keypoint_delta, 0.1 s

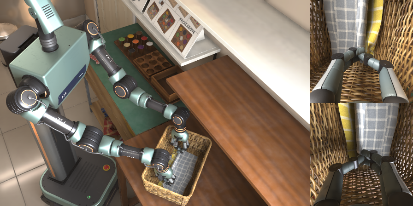R 93 1435 744, 16 98 8, 92 -12 -38, 0, tips 0 -2 140, 12 8 145, -12 8 145. L 166 1435 918, 5 98 -17, -92 11 39, 0, tips 0 1 141, 12 1 142, -12 -9 146. Base. Camera 1484, 2 76 65, 100 -3 0

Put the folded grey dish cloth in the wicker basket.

R496507502489500503489502503t500518489i500480489m500480489 L496507502491500503491502503t500480487i500512493m500523488 B500500500
